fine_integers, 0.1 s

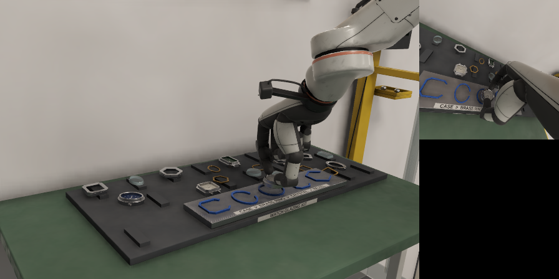R 478 405 47, 0 0 -100, 100 0 0, 17, tips 25 40 155, 24 91 157, 9 64 89, -14 61 79, -31 59 72. Base. Camera -233 758 370, 91 -28 -30, -28 -96 5
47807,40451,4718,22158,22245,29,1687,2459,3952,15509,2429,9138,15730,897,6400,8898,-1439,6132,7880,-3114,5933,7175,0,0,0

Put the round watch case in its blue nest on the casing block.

47786,40468,4431,22166,22239,33,163,2595,4963,15113,2564,8239,15304,899,6397,8908,-1464,6176,7812,-3041,5928,7190,-1,1,0
